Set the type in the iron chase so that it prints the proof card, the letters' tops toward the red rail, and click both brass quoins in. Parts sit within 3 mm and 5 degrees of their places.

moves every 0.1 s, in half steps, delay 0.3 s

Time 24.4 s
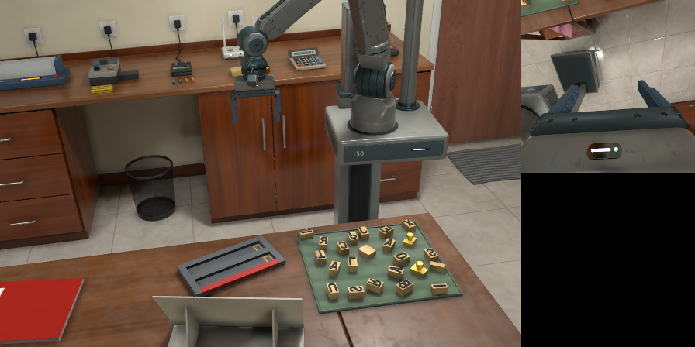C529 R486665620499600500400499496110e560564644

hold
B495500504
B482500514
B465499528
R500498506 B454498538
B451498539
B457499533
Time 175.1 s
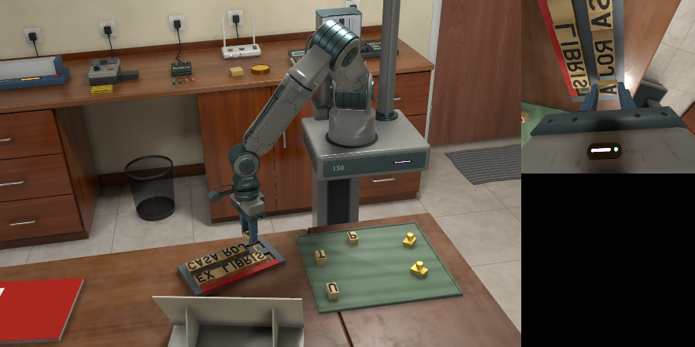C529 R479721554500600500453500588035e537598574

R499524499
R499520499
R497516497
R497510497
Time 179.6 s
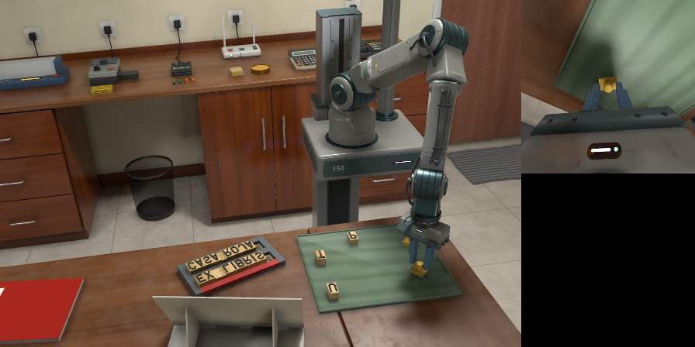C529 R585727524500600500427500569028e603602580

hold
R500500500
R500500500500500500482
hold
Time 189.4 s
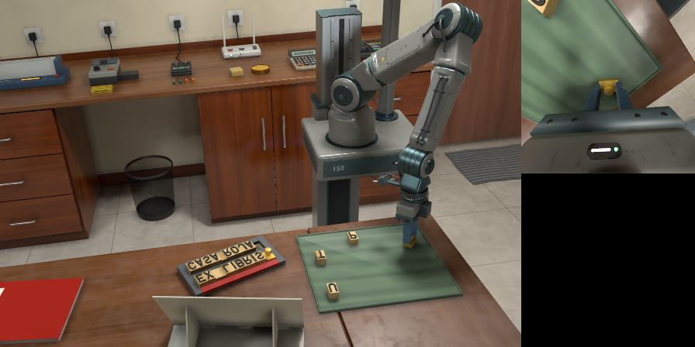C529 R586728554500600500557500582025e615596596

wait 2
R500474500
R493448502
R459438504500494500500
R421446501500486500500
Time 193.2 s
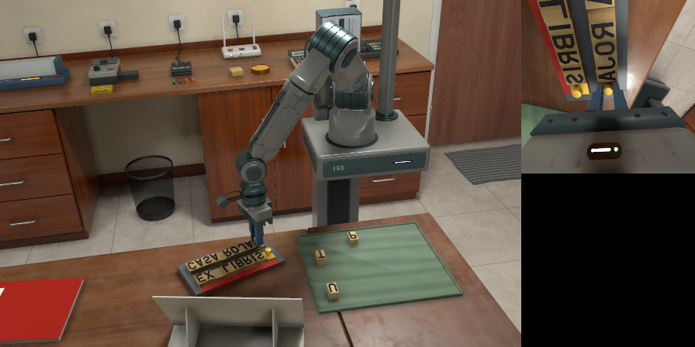C529 R483727556501600500453500588017e536599574

R500514500
R500518500
R500520500
R499520499
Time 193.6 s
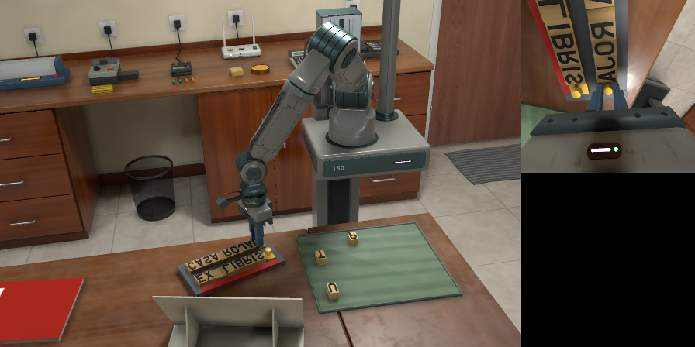C529 R483727556500600500453500588017e536599574

hold
hold
R499506499
R499498499
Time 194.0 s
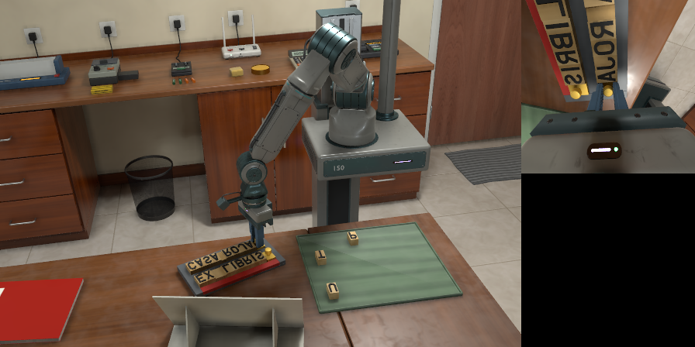C529 R483728556500600500453500588017e535600573

R499494499
R499492499
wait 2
R500498500
hold
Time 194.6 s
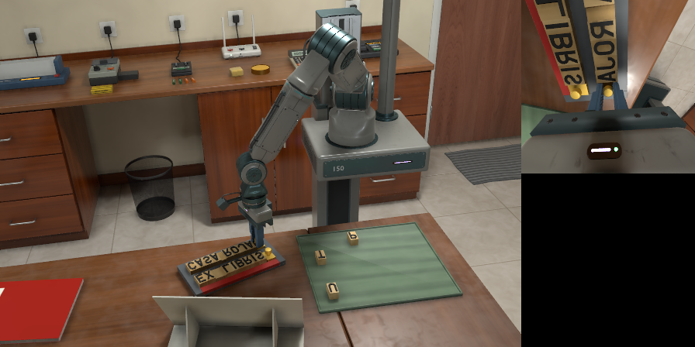C529 R483728556501600500453500588017e535599574

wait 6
R500500500500500500511
hold
hold
hold
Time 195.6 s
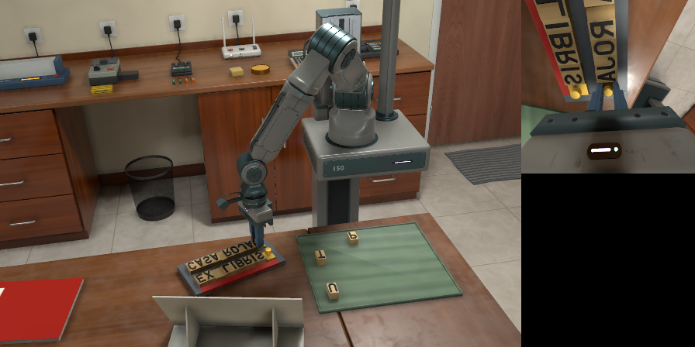C529 R483728556500600500453500588017e535599574

R500494500
R500468500
R499438499
R496414496
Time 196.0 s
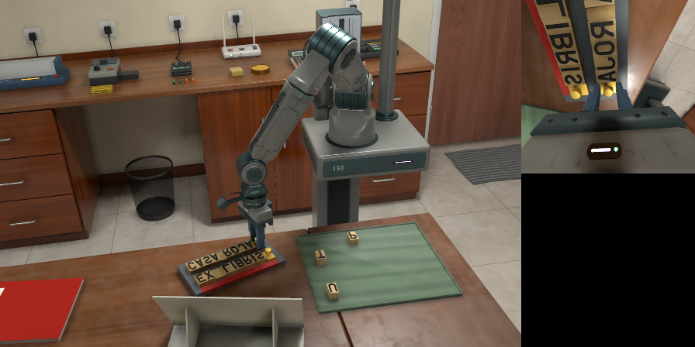C529 R483727556500600500453500588028e536599574

R491404492500500500540
R482402481500500500540
R472406472500500500540
R463410461500500500540
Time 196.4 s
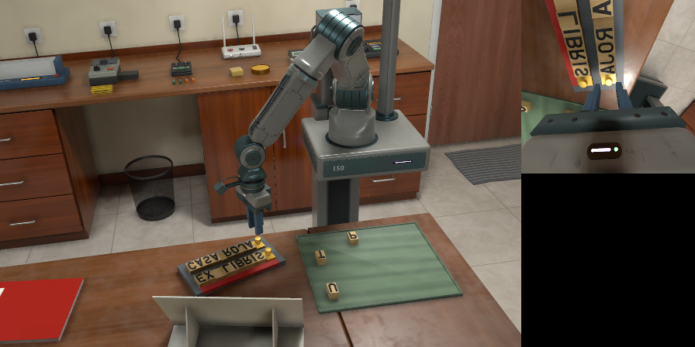C529 R482711555500600500452500588033e541590580

R458414457500500500538e500500500
R455420454
R455428454
R458440460
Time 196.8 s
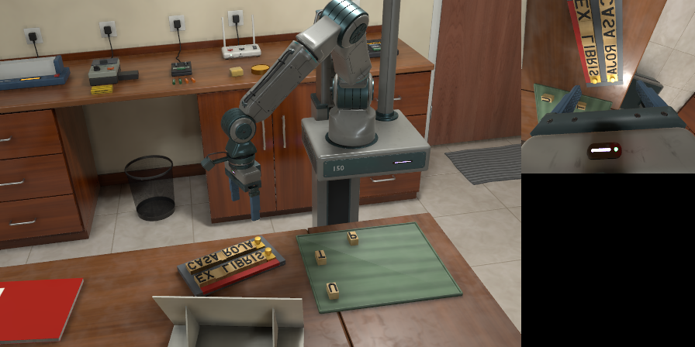C529 R475691548500600499453501588110e543587583

R467456468
R482478481
R495494493
R500498500500500500500
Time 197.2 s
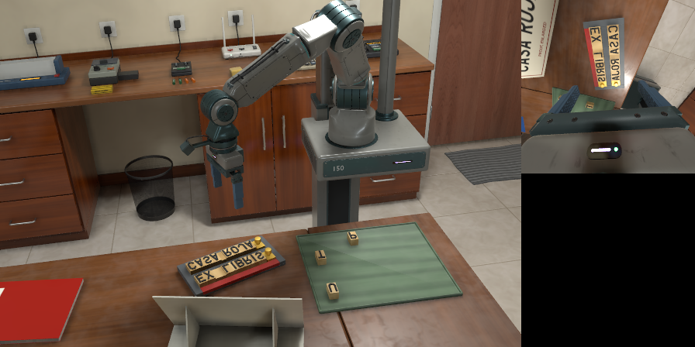C529 R466678539500600500452500588110e539589581

hold
R500500500
hold
hold
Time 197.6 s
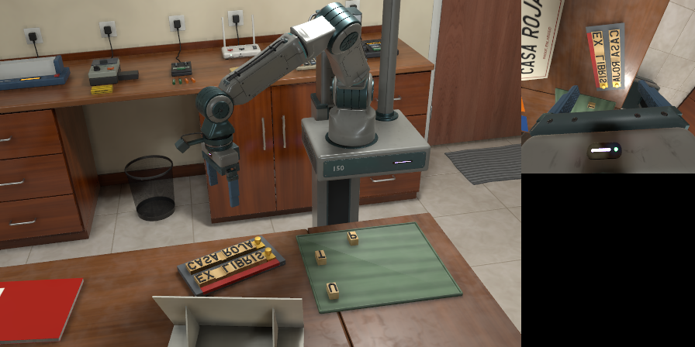C529 R466677539500600500452500588110e538590581

hold
hold
hold
hold
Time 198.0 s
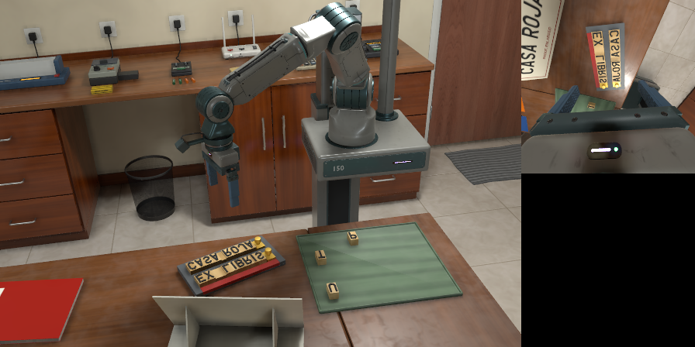C529 R466677539500600500452500588110e538590581

hold
hold
hold
hold
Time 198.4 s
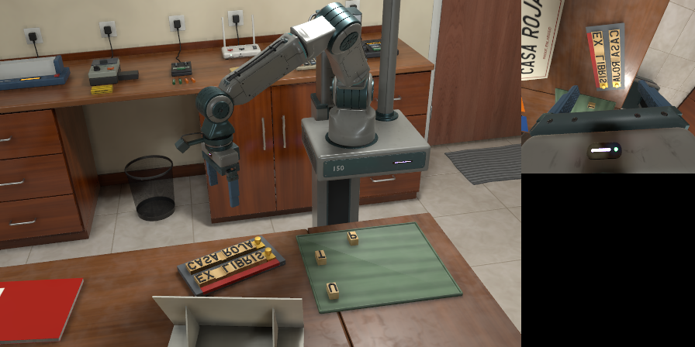C529 R466677539500600500452500588110e538590581

done
